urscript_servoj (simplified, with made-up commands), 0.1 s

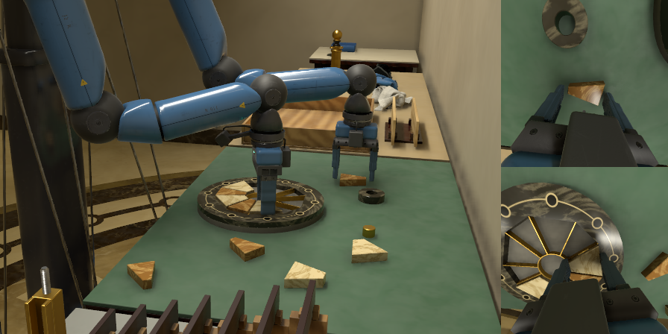R joints -36 8 95 0 -102 9, 406 22 37, 0 0 -100, 46 -89 0, 58. L joints 12 15 82 0 -97 -91, 520 311 24, 0 -1 -100, -98 -19 0, 75. Torso joints 680. Base. Camera 807 -1057 487, -36 88 -31, 93 38 1
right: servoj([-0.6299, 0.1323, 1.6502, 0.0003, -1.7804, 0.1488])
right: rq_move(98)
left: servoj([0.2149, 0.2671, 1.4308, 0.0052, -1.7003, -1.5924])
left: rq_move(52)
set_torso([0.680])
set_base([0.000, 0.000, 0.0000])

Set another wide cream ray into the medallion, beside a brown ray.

right: servoj([-0.6293, 0.1321, 1.6500, 0.0015, -1.7796, 0.1482])
right: rq_move(58)
left: rq_move(123)
